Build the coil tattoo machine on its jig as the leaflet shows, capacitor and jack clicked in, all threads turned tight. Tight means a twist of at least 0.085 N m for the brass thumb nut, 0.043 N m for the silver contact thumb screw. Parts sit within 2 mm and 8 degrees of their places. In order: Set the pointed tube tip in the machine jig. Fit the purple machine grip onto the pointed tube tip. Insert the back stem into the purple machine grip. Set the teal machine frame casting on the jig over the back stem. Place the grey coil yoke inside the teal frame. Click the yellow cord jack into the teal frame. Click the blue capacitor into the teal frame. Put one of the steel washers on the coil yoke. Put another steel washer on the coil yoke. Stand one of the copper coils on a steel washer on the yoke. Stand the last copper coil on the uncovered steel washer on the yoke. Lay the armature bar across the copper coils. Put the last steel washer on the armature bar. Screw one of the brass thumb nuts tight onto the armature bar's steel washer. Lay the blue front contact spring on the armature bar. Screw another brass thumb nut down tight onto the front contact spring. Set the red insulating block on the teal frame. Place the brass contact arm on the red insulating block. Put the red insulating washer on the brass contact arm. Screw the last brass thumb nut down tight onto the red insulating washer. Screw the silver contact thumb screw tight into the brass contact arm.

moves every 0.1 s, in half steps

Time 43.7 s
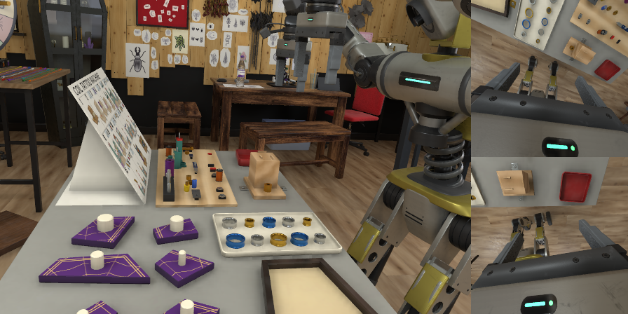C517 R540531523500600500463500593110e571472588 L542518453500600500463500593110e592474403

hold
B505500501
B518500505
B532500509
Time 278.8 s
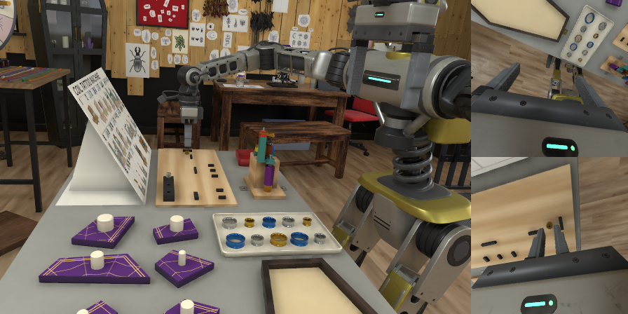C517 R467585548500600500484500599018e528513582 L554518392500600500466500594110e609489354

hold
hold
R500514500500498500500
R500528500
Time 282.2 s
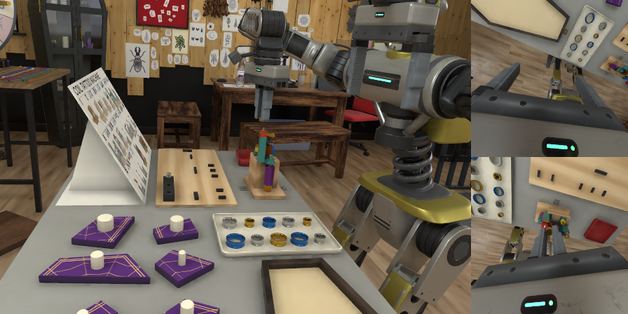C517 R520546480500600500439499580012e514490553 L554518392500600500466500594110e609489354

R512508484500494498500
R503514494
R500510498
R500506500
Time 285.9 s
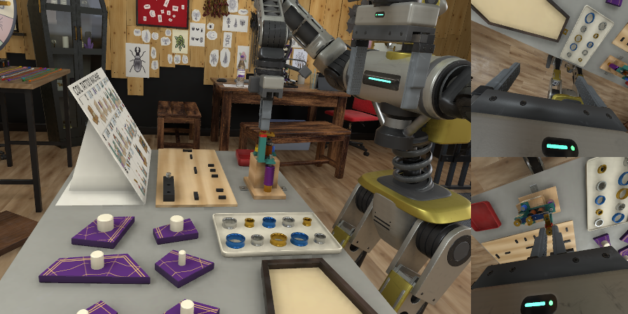C517 R521552479500600500503500400012e524470546 L554518392500600500466500594110e609490354

R500502500500606498500e507488495
R498502500500606500500e498500500
R500502500500608500500
R500502500500600500500
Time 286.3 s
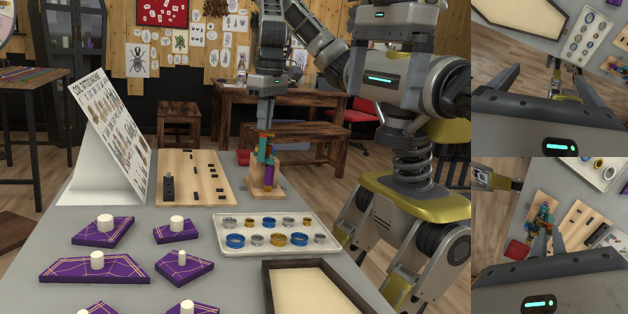C517 R521552479500600500431500427012e525467545 L554518392500600500466500594110e609489354

R500502500500562500500
R500502500500522500500
hold
hold
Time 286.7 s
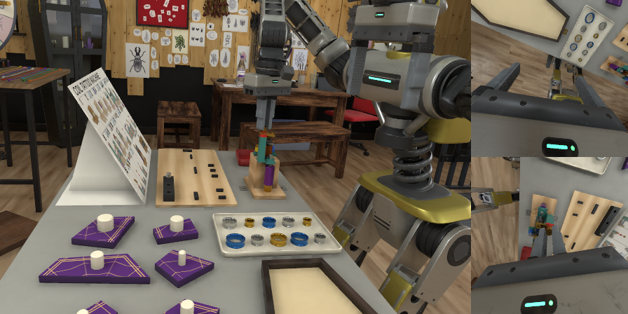C517 R521552479500600500419500441012e527465544 L554518392500600500466500594110e609489354

R500502500500484500510
R500502500500462500506
R500500500500430500500
R500500500500404500500
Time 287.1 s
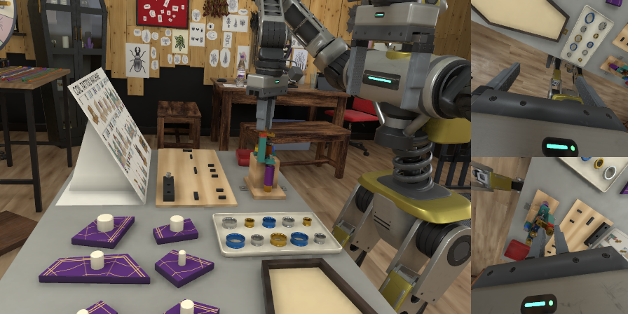C517 R521552479500600500446500416018e525468545 L554518392500600500466500594110e609489354

R498500500500392500500
R498500500500392500500
R500500500500392500500
R500500500500390500500e485524508
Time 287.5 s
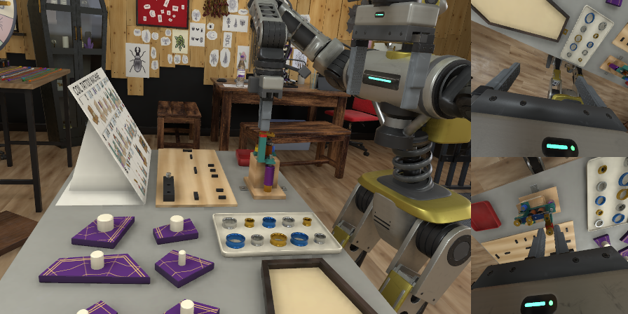C517 R521552479500600500524500403018e520475548 L554518392500600500466500594110e609489354

R500500500500390500500
R500500500500390500500
R500500500500390500500
R500500500498392500500e491520505
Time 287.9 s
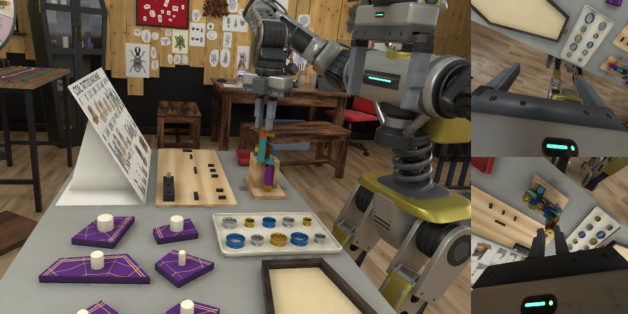C517 R521552479500600500582500442018e517481550 L554518392500600500466500594110e609489354

R500500500498392500500
R500500500500390500500
R500500500500390500500
R500500498500390500500e494516501
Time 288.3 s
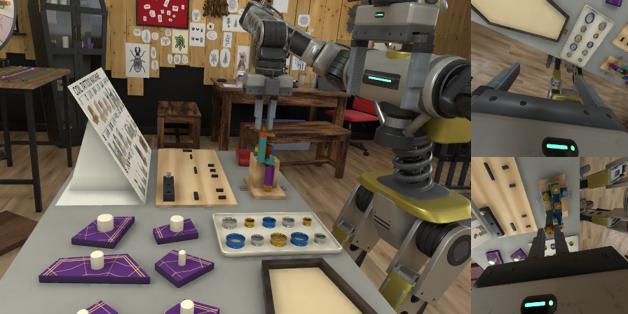C517 R521552479500600500596500530018e515485551 L554518392500600500466500594110e609489354

R500500500500390500500
R500498500500390500500
R500500500500392500500e492518501
R500500500500392500500
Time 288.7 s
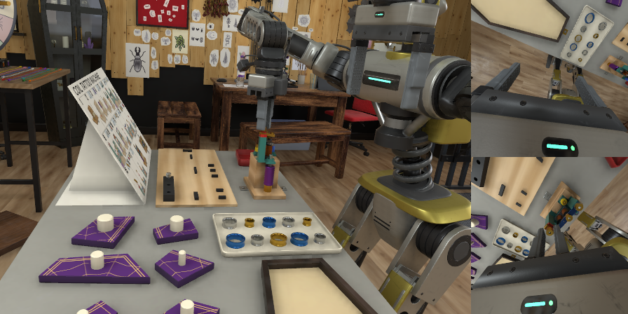C517 R521552479500600500544500590018e513489551 L554518392500600500466500594110e609490354

R500500500500390500500
R500502500500390500500e494516501
R500500500500390500500
R500500500500390500500
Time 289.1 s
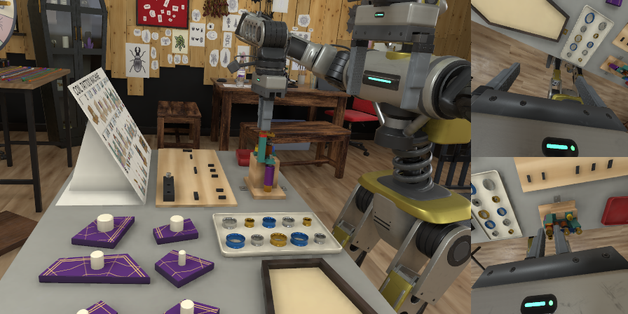C517 R521552479500600500465500593018e512493551 L554518392500600500466500594110e609490354

R500500500500392500500e494516501
R500500500500392500500
R502500500500390500500e496510499
R500500500500398500482
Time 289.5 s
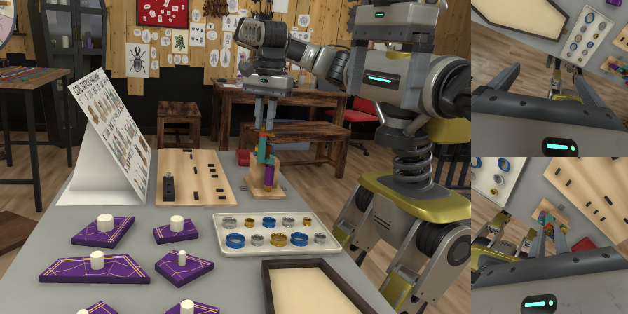C517 R521552479500600500412500548018e511496551 L554518392500600500466500594110e609489354

R500500500500438500500
R500500500500486500500
R500500500500544500500
R500500500500590500500e506484501
